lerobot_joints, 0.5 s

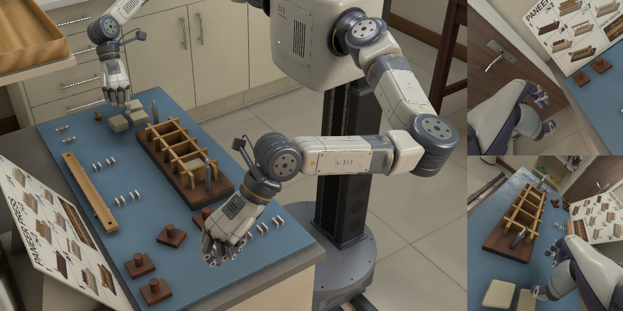R joints 93 59 -103 93 122 -54 -56, 542 -241 916, 0 1 -100, 22 97 1, 43, tips 15 7 124, 15 87 125, 6 44 74, -10 40 66, -21 39 59. L joints 61 68 -51 89 69 -66 17, 610 454 975, 0 0 -100, -100 0 0, 32, tips 15 -24 124, 24 -70 125, 7 -71 125, -10 -41 66, -21 -39 59. Torso joints 666. Base. Camera 951 1096 1758, -39 -69 -60, -86 52 -3
{"right_j1.pos": 92.7, "right_j2.pos": 59.1, "right_j3.pos": -103.2, "right_j4.pos": 93.3, "right_j5.pos": 121.7, "right_j6.pos": -54.3, "right_j7.pos": -55.9, "right_grip.pos": 45, "right_thumb_x.pos": 15.0, "right_thumb_y.pos": 7.0, "right_thumb_z.pos": 124.2, "right_index_x.pos": 14.5, "right_index_y.pos": 86.5, "right_index_z.pos": 125.3, "right_middle_x.pos": 5.8, "right_middle_y.pos": 43.8, "right_middle_z.pos": 74.1, "right_ring_x.pos": -9.6, "right_ring_y.pos": 40.3, "right_ring_z.pos": 65.6, "right_little_x.pos": -21.0, "right_little_y.pos": 39.2, "right_little_z.pos": 59.5, "left_j1.pos": 61.0, "left_j2.pos": 68.4, "left_j3.pos": -50.7, "left_j4.pos": 88.7, "left_j5.pos": 69.1, "left_j6.pos": -66.1, "left_j7.pos": 16.8, "left_grip.pos": 33, "left_thumb_x.pos": 14.8, "left_thumb_y.pos": -23.6, "left_thumb_z.pos": 124.1, "left_index_x.pos": 24.0, "left_index_y.pos": -69.9, "left_index_z.pos": 125.0, "left_middle_x.pos": 6.5, "left_middle_y.pos": -70.7, "left_middle_z.pos": 125.3, "left_ring_x.pos": -9.8, "left_ring_y.pos": -40.6, "left_ring_z.pos": 66.4, "left_little_x.pos": -21.0, "left_little_y.pos": -38.7, "left_little_z.pos": 59.3, "t1.pos": 665.7, "forward.pos": 0.0, "left.pos": 0.0, "turn_left.pos": 0.0}

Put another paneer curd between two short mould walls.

{"right_j1.pos": 86.1, "right_j2.pos": 55.6, "right_j3.pos": -101.4, "right_j4.pos": 76.4, "right_j5.pos": 129.4, "right_j6.pos": -67.5, "right_j7.pos": -84.8, "right_grip.pos": 46, "right_thumb_x.pos": 15.0, "right_thumb_y.pos": 6.4, "right_thumb_z.pos": 124.1, "right_index_x.pos": 14.6, "right_index_y.pos": 86.7, "right_index_z.pos": 125.3, "right_middle_x.pos": 5.9, "right_middle_y.pos": 43.9, "right_middle_z.pos": 73.7, "right_ring_x.pos": -9.6, "right_ring_y.pos": 40.2, "right_ring_z.pos": 65.7, "right_little_x.pos": -21.7, "right_little_y.pos": 39.2, "right_little_z.pos": 58.9, "left_j1.pos": 61.1, "left_j2.pos": 68.4, "left_j3.pos": -50.7, "left_j4.pos": 88.7, "left_j5.pos": 69.1, "left_j6.pos": -66.1, "left_j7.pos": 16.8, "left_grip.pos": 33, "left_thumb_x.pos": 15.0, "left_thumb_y.pos": -23.5, "left_thumb_z.pos": 124.1, "left_index_x.pos": 24.0, "left_index_y.pos": -70.0, "left_index_z.pos": 124.9, "left_middle_x.pos": 6.5, "left_middle_y.pos": -70.7, "left_middle_z.pos": 125.3, "left_ring_x.pos": -9.8, "left_ring_y.pos": -40.7, "left_ring_z.pos": 66.0, "left_little_x.pos": -20.8, "left_little_y.pos": -38.6, "left_little_z.pos": 59.3, "t1.pos": 665.1, "forward.pos": 0.0, "left.pos": 0.0, "turn_left.pos": 0.0}
